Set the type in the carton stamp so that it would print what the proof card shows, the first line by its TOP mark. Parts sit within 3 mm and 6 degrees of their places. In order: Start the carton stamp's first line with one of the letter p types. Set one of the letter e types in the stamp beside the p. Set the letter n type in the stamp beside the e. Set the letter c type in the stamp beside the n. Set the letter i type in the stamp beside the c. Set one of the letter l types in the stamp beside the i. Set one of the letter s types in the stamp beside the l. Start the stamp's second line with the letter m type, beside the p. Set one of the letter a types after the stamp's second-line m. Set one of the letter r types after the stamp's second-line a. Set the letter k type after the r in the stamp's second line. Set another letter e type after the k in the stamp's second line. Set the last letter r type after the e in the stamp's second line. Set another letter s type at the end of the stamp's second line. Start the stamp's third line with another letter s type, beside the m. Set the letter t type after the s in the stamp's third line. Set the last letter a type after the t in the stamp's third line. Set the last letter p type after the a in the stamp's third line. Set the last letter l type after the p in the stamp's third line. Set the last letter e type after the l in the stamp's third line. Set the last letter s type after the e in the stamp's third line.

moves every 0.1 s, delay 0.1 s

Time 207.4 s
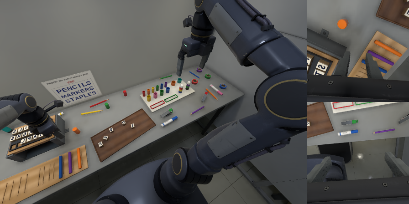C549 R540571351500600500589500546110e561535280 L394633309500600500582500443031e412539241

L558512507500482500500
L557514508501483499500
L555517508501483499500
L551521507500484499500
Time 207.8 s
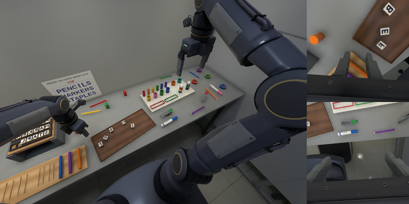C549 R540571351500600500589500546110e561535280 L418640312500600500594501465031e418538246

L544526505500487500500
L532526504500490500500
L519522501500494499500
L507515500501497499500
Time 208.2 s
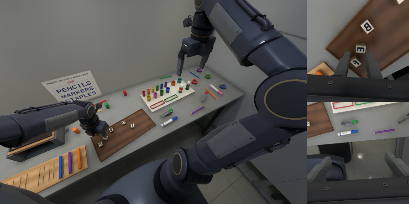C549 R540571351500600500589500546110e561535280 L433650314500600500598500480031e423540256

L501507499
L500502499
L500500499500500500500
hold
L500500499
L499506499
